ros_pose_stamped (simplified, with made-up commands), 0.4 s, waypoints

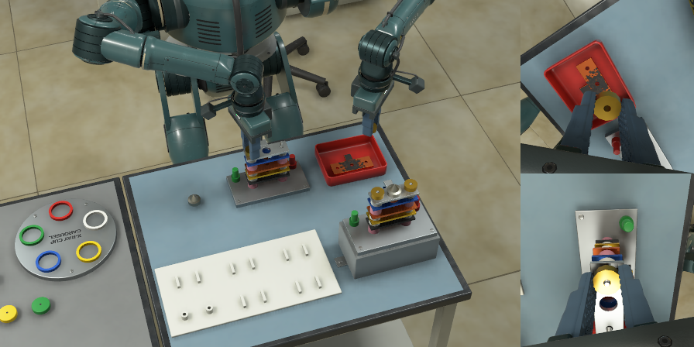R 436 -50 128, 0 0 -100, -98 -20 0, 23. L 477 203 162, -1 0 -100, 73 -69 -1, 24. Base. Camera 1688 -330 1454, -66 16 -74, 27 96 -3
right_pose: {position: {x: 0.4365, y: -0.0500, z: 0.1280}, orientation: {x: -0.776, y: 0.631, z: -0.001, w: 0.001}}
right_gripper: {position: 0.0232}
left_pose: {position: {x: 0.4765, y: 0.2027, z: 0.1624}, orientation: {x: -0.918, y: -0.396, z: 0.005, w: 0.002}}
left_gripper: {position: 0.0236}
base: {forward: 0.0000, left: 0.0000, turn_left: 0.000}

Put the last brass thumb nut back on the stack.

right_pose: {position: {x: 0.4364, y: -0.0502, z: 0.1282}, orientation: {x: -0.827, y: 0.562, z: -0.001, w: 0.001}}
right_gripper: {position: 0.0144}
left_pose: {position: {x: 0.4765, y: 0.2027, z: 0.1626}, orientation: {x: -0.918, y: -0.396, z: 0.005, w: 0.002}}
left_gripper: {position: 0.0207}
base: {forward: -0.0001, left: 0.0001, turn_left: 0.000}
